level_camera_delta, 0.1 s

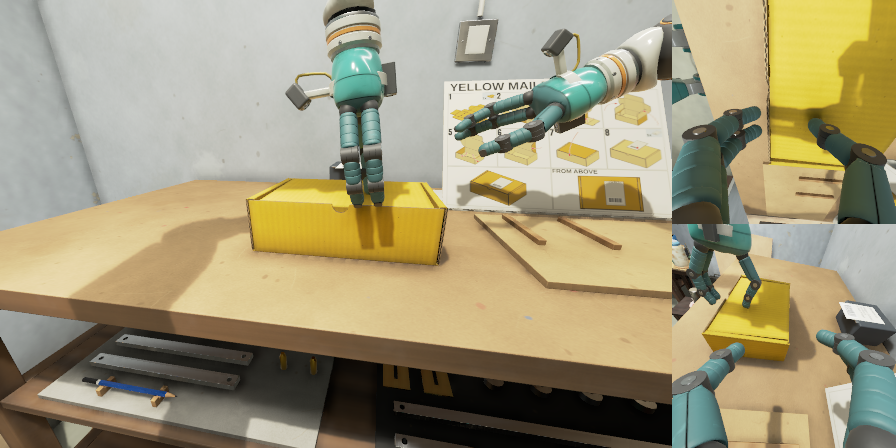R 213 11 413, -87 46 18, 10 -20 97, 94, tips 0 -53 146, 12 43 147, -12 71 146. L 41 68 321, 13 99 -7, 17 5 98, 52, tips 0 36 146, 12 -33 146, -12 -33 147. Base. Head 10 20. Camera 160, 0 34 94, 100 0 0

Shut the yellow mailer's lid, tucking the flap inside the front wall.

R510491509507507492490t500505500i500488500m500499500 L499507500498500501501t500500500i500500501m500500500 B500500500
